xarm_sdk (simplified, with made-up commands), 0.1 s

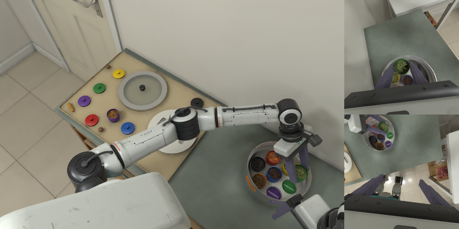R 416 -145 1155, 0 0 -100, 0 -100 0, 128. L 651 0 941, 11 -52 -85, -98 -21 0, 52. Base. Camera 155 -80 1808, 22 48 -85, 89 -46 -3
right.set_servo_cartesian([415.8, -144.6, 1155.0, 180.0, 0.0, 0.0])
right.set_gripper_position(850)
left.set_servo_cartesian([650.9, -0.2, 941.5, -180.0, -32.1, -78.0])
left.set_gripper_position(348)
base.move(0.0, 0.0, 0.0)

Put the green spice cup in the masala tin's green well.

right.set_servo_cartesian([415.7, -144.3, 1155.1, 180.0, 0.0, 0.0])
left.set_servo_cartesian([655.4, -10.0, 932.5, -180.0, -32.2, -77.8])
left.set_gripper_position(282)
base.move(-0.2, 0.0, 0.0)
